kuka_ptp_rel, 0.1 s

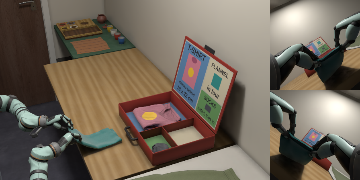R joints 52 46 -49 127 -4 -68 104, 570 -51 875, 70 38 -60, 63 6 78, 0, tips 13 29 105, 19 41 105, 4 42 106. L joints 57 47 -54 128 -2 -74 109, 562 41 880, 70 -38 -60, -63 6 -77, 0, tips 13 -28 105, 18 -41 105, 3 -39 106. Torso joints 124. Base. Camera 352 -1330 1882, 31 80 -51, 93 -38 -2

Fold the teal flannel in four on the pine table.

R: PTP_REL {A1 1.69, A2 0.31, A3 1.29, A4 1.00, A5 5.46, A6 -2.44, A7 -0.81}
R: GRIP(0.0)
L: PTP_REL {A1 1.65, A2 0.18, A3 1.43, A4 1.05, A5 5.25, A6 -2.37, A7 -0.62}
